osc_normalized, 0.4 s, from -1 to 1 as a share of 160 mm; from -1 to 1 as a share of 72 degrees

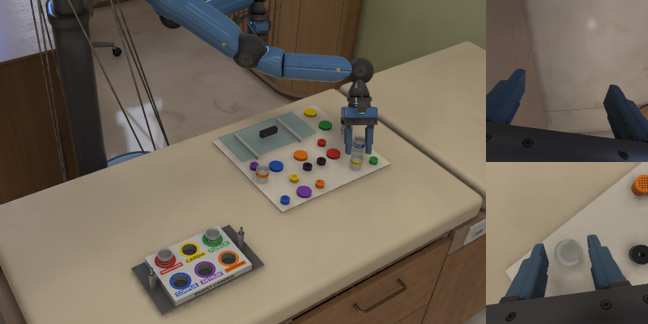R 603 -622 852, -11 -49 -87, -97 23 0, 48. L 529 67 816, 0 0 -100, 0 100 0, 94. Base. Camera -171 -1821 1925, 26 73 -63, 95 -30 4

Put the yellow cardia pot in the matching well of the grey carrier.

[0.000, 0.000, -0.116, 0.000, 0.000, 0.000, -0.02, 0.000, 0.000, 0.000, 0.000, 0.000, 0.000, -1.00, 0.000, 0.000, 0.000]
